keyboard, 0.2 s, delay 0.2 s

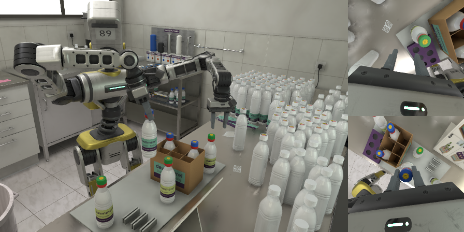R -74 351 856, 34 94 5, 15 0 -99, 31. L 212 469 1043, 0 100 0, -99 0 -14, 44. Base. Camera 687, 1 38 92, 100 -3 0

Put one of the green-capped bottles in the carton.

R> d30 w16 x31 L> a14 r1 s17
